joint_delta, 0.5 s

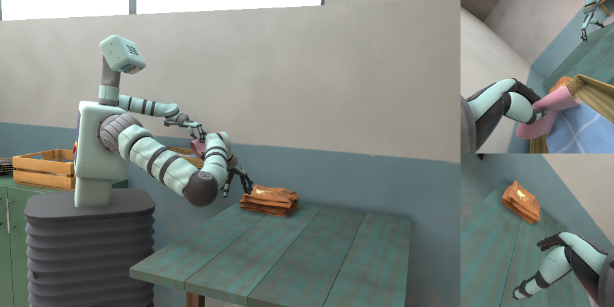R joints 42 58 -33 131 77 -99 76, 443 -175 952, 0 0 -100, 94 33 0, 81, tips 13 -10 103, 18 89 104, 4 88 105. L joints 4 103 -5 104 164 -40 -53, 473 374 1057, 29 -29 -91, -65 64 -41, 0, tips 13 -34 103, 17 -47 105, 4 -47 104. Torso joints 248. Base. Camera -89 -1499 1324, 35 92 -16, 94 -35 3

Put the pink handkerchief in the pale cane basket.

R496497498497494503497500t500500500i500500500m500500500 L376444615497462481492500t501495498i500504499m500501500 T503
